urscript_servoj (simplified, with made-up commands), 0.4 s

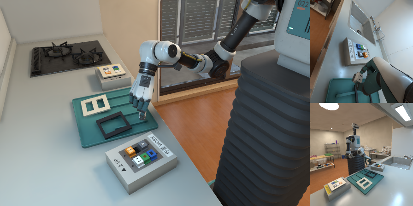R joints 8 21 113 41 -85 -44, 460 -257 99, 16 -12 -98, 60 80 0, 13, tips 15 27 124, 15 66 125, 7 45 64, -10 41 57, -22 41 52. Torso joints 439. Base. Camera 768 357 616, -42 -71 -57, -86 51 0
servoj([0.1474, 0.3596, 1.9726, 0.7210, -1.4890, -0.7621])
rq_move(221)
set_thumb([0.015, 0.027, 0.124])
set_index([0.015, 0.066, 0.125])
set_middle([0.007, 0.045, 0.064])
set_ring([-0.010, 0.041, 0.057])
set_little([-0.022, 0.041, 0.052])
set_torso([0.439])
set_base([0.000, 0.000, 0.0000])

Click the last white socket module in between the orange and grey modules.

servoj([0.3504, 0.2266, 1.8160, 0.7741, -1.6916, -1.0374])
rq_move(255)
set_thumb([0.016, 0.038, 0.122])
set_index([0.016, 0.054, 0.122])
set_middle([0.007, 0.045, 0.063])
set_ring([-0.011, 0.043, 0.056])
set_little([-0.022, 0.041, 0.051])
set_base([0.000, 0.000, 0.0001])
